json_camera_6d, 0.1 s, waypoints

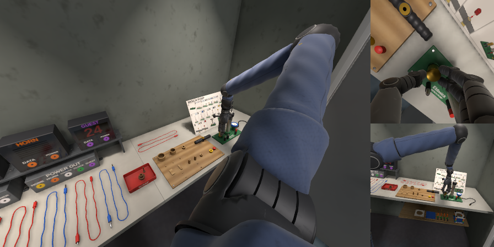R 291 66 1057, 1 83 56, 20 -55 81, 26, tips 0 -25 176, 15 25 178, -15 24 178. Base. Head -57 33. Camera 700, 0 -83 -55
{"arm": {"position": [0.291, 0.066, 1.057], "rotation": [-0.979, -0.109, 0.169, 0.202, -0.553, 0.808], "gripper": 0.026, "thumb": [0.000, -0.025, 0.176], "index": [0.015, 0.025, 0.178], "middle": [-0.015, 0.024, 0.178]}, "base": [0.000, 0.000, 0.000], "head": [-1.001, 0.579]}

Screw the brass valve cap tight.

{"arm": {"position": [0.290, 0.065, 1.057], "rotation": [-0.999, -0.013, 0.031, 0.033, -0.565, 0.824], "gripper": 0.029, "thumb": [0.000, -0.027, 0.176], "index": [0.015, 0.026, 0.178], "middle": [-0.015, 0.027, 0.178]}, "base": [0.000, 0.000, 0.001], "head": [-1.001, 0.579]}
